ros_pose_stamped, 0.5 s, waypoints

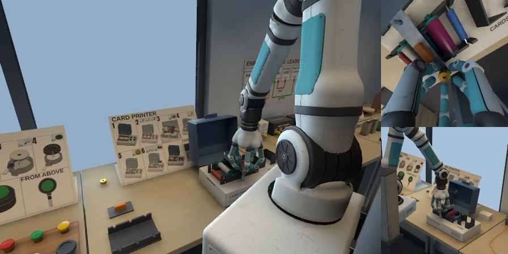R 309 -201 140, 0 0 -100, -95 32 0, 39, tips 0 -27 147, 27 -9 147, 16 23 147, -17 23 146, -27 -9 147. Base. Camera -18 434 567, 64 -67 -37, -72 -69 1
pose: {position: {x: 0.3094, y: -0.2011, z: 0.1402}, orientation: {x: 0.585, y: -0.811, z: -0.001, w: 0.000}}
gripper: {position: 0.0395}
thumb: {thumb_x: 0.0000, thumb_y: -0.0274, thumb_z: 0.1470}
index: {index_x: 0.0265, index_y: -0.0090, index_z: 0.1470}
middle: {middle_x: 0.0161, middle_y: 0.0226, middle_z: 0.1466}
ring: {ring_x: -0.0166, ring_y: 0.0226, ring_z: 0.1465}
little: {little_x: -0.0270, little_y: -0.0087, little_z: 0.1467}
base: {forward: 0.0000, left: 0.0000, turn_left: 0.000}

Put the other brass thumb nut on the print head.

pose: {position: {x: 0.3845, y: -0.1357, z: 0.1590}, orientation: {x: 0.791, y: -0.612, z: 0.000, w: -0.025}}
gripper: {position: 0.0376}
index: {index_x: 0.0265, index_y: -0.0089, index_z: 0.1471}
middle: {middle_x: 0.0161, middle_y: 0.0216, middle_z: 0.1466}
ring: {ring_x: -0.0155, ring_y: 0.0217, ring_z: 0.1459}
little: {little_x: -0.0251, little_y: -0.0087, little_z: 0.1467}
base: {forward: 0.0003, left: -0.0003, turn_left: 0.000}
